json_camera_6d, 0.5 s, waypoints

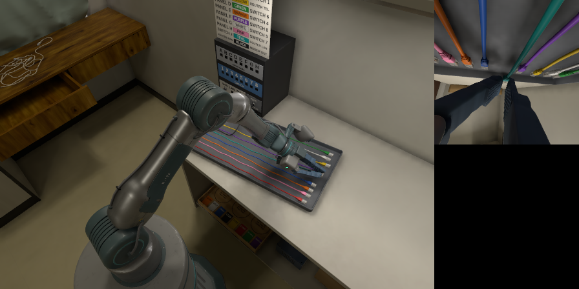R 375 98 1016, 83 54 15, 46 -81 36, 10. Base. Camera 1681, -9 -63 -77
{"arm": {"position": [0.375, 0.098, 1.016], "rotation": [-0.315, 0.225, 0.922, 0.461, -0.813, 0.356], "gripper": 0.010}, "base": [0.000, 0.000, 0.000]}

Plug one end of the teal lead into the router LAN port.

{"arm": {"position": [0.433, 0.117, 0.984], "rotation": [-0.299, 0.212, 0.930, 0.488, -0.804, 0.340], "gripper": 0.008}, "base": [0.000, 0.000, 0.000]}
